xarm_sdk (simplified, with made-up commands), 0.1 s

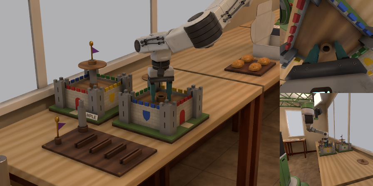R 575 196 105, 0 0 -100, 72 70 0, 52. Base. Camera -371 1609 771, 56 -75 -35, -81 -59 -2
arm.set_servo_cartesian([575.4, 195.5, 105.1, -180.0, 0.2, 134.4])
arm.set_gripper_position(473)
base.move(0.0, 0.0, 0.0)

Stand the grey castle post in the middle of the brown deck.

arm.set_servo_cartesian([576.5, 195.8, 125.8, -180.0, 0.2, 134.4])
arm.set_gripper_position(509)
